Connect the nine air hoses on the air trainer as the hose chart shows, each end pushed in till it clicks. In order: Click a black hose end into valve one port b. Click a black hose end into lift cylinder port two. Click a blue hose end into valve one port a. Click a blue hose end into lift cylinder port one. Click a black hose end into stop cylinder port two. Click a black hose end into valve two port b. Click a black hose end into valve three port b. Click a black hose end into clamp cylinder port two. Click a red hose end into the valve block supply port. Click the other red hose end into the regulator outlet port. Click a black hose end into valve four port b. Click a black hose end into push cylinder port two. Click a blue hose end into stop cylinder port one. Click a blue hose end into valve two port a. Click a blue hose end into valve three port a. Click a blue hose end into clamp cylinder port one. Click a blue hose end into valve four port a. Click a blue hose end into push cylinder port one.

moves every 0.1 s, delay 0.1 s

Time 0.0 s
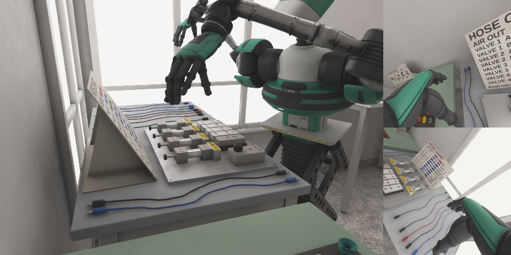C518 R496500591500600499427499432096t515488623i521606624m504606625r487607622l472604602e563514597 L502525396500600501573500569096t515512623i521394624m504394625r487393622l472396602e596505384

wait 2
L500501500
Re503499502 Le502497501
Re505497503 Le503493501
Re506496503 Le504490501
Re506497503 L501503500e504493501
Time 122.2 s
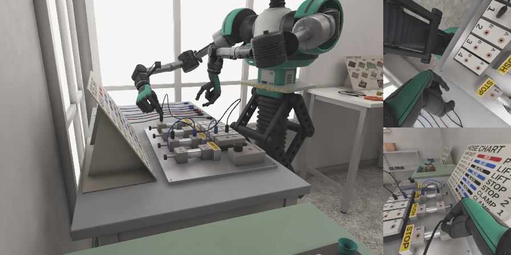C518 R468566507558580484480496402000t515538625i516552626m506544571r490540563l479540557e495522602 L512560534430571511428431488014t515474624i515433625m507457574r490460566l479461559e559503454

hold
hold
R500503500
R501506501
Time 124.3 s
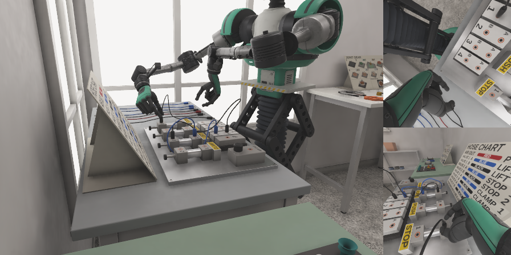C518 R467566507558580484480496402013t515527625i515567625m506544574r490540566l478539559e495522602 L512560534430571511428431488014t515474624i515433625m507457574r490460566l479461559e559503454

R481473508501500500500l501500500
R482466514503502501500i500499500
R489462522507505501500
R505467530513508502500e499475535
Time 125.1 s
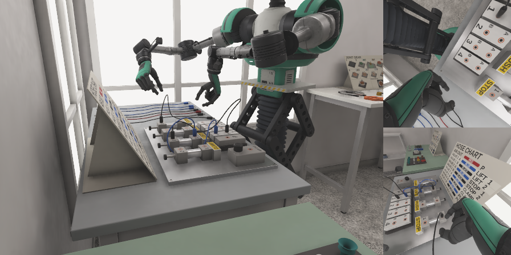C518 R469545526552585497462521410014t515526625i515567625m506544574r490540566l479539559e495505623 L512560534430571511428431488014t515474624i515433625m507457574r490460566l479461559e559503454

R537497529521514502500
R532498525521513503500
R526499520520512502500
R516499512515509502500
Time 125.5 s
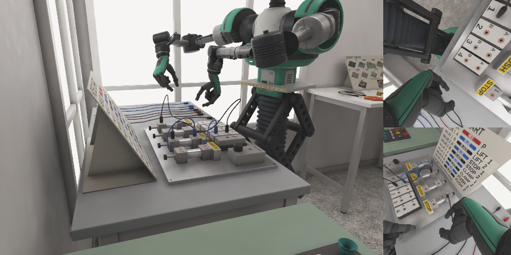C518 R483544538550586512444543429014t515526625i515567625m506544574r490540566l479539559e498499630 L512560534430571511428431488014t515474624i515433625m507457574r490460566l479461559e559503454

R508500505510506501500
R503500501506503500500
hold
hold
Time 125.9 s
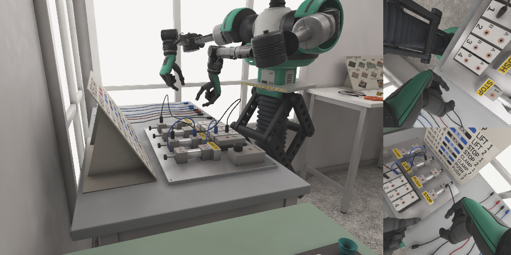C518 R486544541550584519438550440014t515526625i515567625m506544574r490540566l479539559e497499629 L512560534430571511428431488014t515474624i515433625m507457574r490460566l479461559e559503454

hold
B499500501
B491500509
B478501524
B462501540
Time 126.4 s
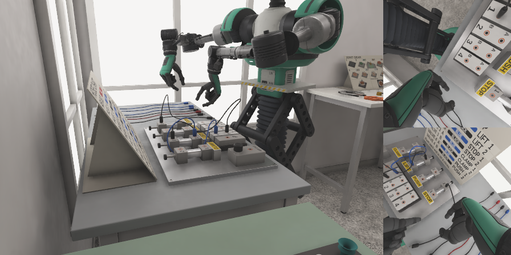C518 R487544540550584520440551439014t515526625i515567625m506544574r490540566l479539559e498499628 L513560533430571510428432487014t515474624i515433625m507457574r490460566l479461559e566503455

B450500552
B444499559
B444500560
B449500554
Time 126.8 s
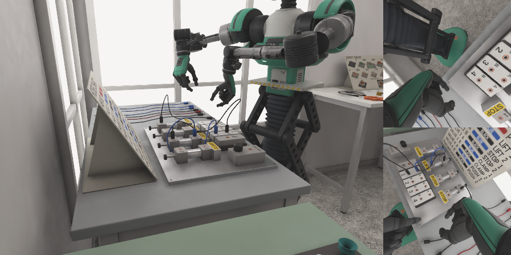C518 R508543536546584528449550430014t515526625i515567625m506544574r490540566l479539559e504499624 L535559534429571499432431476014t515474624i515433625m507457574r490460566l479461559e598503464

B459500543
B474500528
hold
hold
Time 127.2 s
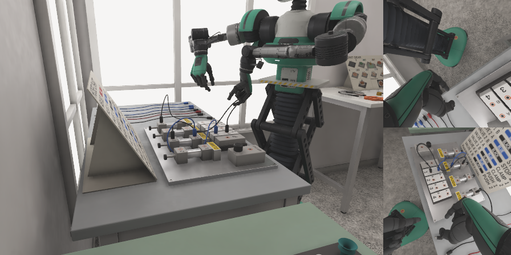C518 R522543536543585532457550425014t515526625i515567625m506544574r490540566l479539559e507499623 L549559537430570491435431469014t515474624i515433625m507457574r490460566l479461559e615503472

hold
hold
hold
hold
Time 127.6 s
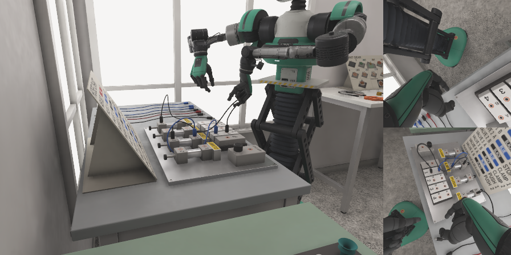C518 R521544535543584533457551425014t515526625i515567625m506544574r490540566l479539559e507499623 L547560535430571491434431469014t515474624i515433625m507457574r490460566l479461559e615503472

hold
hold
hold
hold
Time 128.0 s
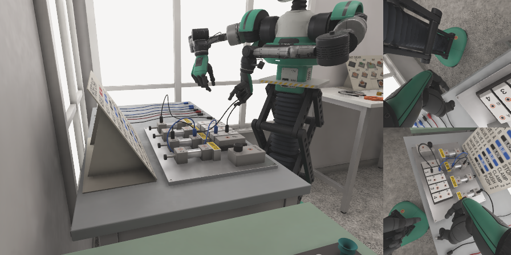C518 R521544535543584532457551425014t515526625i515567625m506544574r490540566l479539559e507499623 L548560536430571491434431469014t515474624i515433625m507457574r490460566l479461559e615503472

hold
Re499495500
Re498488501
Re497483501
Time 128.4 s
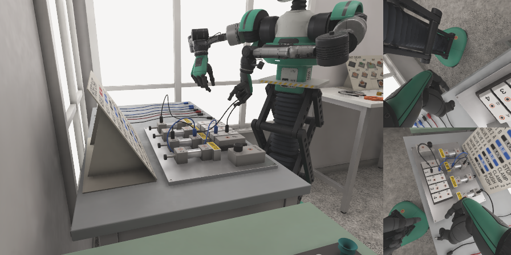C518 R521544536543584532457551425014t515526625i515567625m506544574r490540566l479539559e507497623 L548560536430571491434431469014t515474624i515433625m507457574r490460566l479461559e615503472

Re497482500
Re498485500
Re499486501
Re499485500
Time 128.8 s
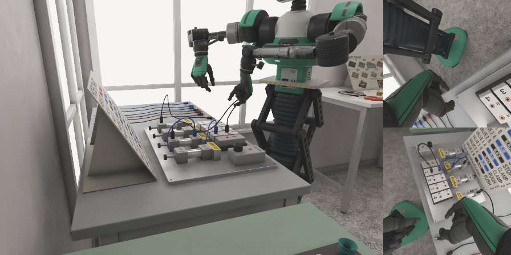C518 R521544535543584532457551425014t515526625i515567625m506544574r490540566l479539559e506490623 L548560536430571491434431469014t515474624i515433625m507457574r490460566l479461559e615503472

Re499486499
Re499485499
Re499483498
R500500500500500501500e499484498
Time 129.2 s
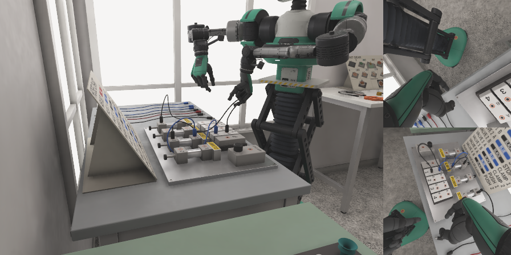C518 R521544535544584532457551425014t515526625i515567625m506544574r490540566l479539559e505484623 L548560536430571491434431469014t515474624i515433625m507457574r490460566l479461559e615503472

R500500501e500490499
R500499501
hold
hold
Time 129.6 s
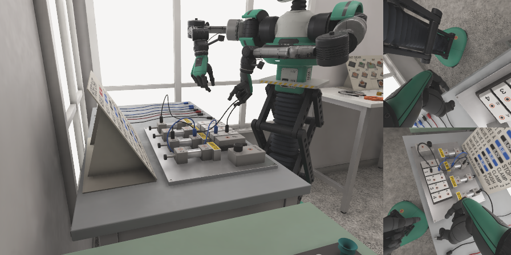C518 R521544535543585532457550425014t515526625i515567625m506544574r490540566l479539559e505481623 L548560536430571491434431469014t515474624i515433625m507457574r490460566l479461559e615503472

hold
R500500500501505499500
R500501501503511499500 L501499499501501500500
R501501503504519498500 L502499497502502499500
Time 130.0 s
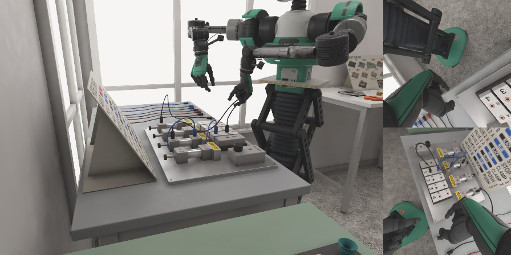C518 R521544536546584530452552429014t515526625i515567625m506544574r490540566l479539559e505481623 L548560536430571492434431469014t515474624i515433625m507457574r490460566l479461559e615503471

R502502505506524497500 L503498494503503499500
R502504507507528496500 L504498492503504499500
R502505508508529496500 L505497491503504499500
R502506509509529495500 L505497489503503498500
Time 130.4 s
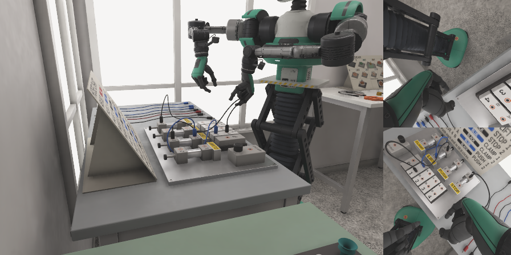C518 R522545538560578518433561457014t515526625i515567625m506544574r490540566l479539559e506482625 L549559533431572498432434469014t515474624i515433625m507457574r490460566l479461559e619503469

R503506510510528494500 L506497488503503498500
R503508511511528493500e500498502 L507497486503504499500
R503508512512527492500 L507497485503504499500
R502509512512527491500 L508496484503504498500
